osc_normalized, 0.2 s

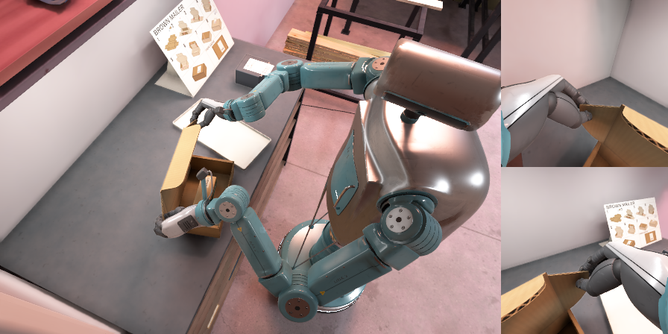R 618 -107 188, 61 36 -71, 51 -86 0, 0, tips 13 38 123, 21 49 123, 5 58 126. L 626 220 189, 59 -40 -70, -56 -83 0, 0, tips 11 -40 123, 20 -50 123, 8 -55 126. Base. Camera 397 540 957, 2 -56 -83, -99 -12 5

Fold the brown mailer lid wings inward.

[-0.092, 0.058, -0.003, 0.000, 0.000, -0.027, 1.00, 0.000, 0.000, 0.000, 0.000, 0.000, 0.000, 0.000, 0.000, 0.000, -0.084, -0.048, -0.006, -0.006, 0.000, 0.013, 1.00, 0.000, 0.000, 0.000, 0.000, 0.000, 0.000, 0.000, 0.000, 0.000, 0.000, 0.000, 0.000]
